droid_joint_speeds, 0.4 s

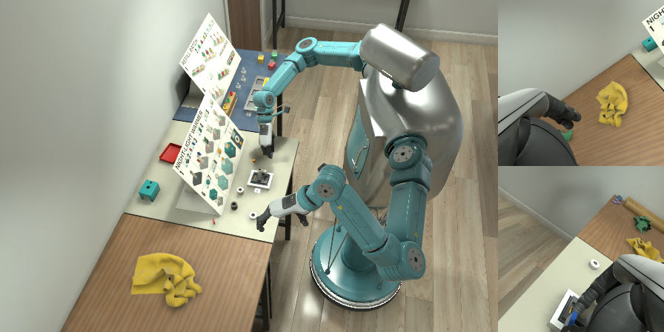R joints 68 45 -86 95 99 -50 -32, 425 -125 111, -18 4 -98, 28 96 -1, 7, tips 15 30 124, 16 60 125, 7 44 64. L joints 57 74 -13 117 78 -100 30, 410 402 425, 0 0 -100, -100 0 0, 96, tips 15 12 123, 21 -106 124, 4 -106 125. Torso joints 414. Base. Camera 454 1012 1419, 4 -64 -77, -100 1 -6

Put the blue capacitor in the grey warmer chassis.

[0.09, -0.02, -0.07, 0.02, -0.07, 0.09, 0.20, 1.00, 0.000, 0.000, 0.000, 0.000, 0.000, 0.000, 0.000, 0.000, 0.000, -0.02, 0.01, 0.00, 0.00, 0.00, 0.01, 0.00, 0.00, 0.000, 0.000, 0.000, 0.000, 0.000, 0.000, 0.000, 0.000, 0.000, 0.003, 0.000, 0.000, 0.000]
